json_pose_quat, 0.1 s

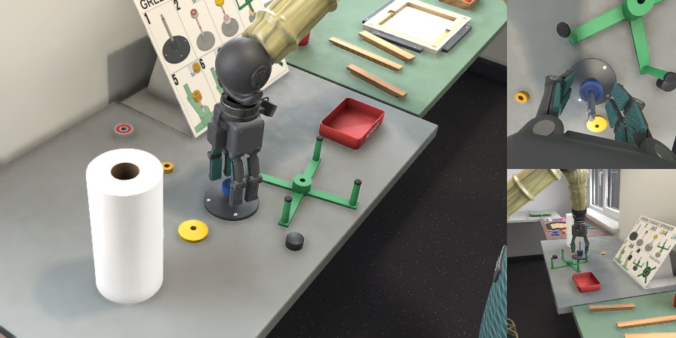R 650 -20 47, 0 0 -100, -81 58 0, 64. Camera 299 802 779, 28 -74 -62, -90 -42 9
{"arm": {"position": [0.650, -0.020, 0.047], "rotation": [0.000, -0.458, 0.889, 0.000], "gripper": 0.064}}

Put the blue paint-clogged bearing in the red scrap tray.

{"arm": {"gripper": 0.024}}
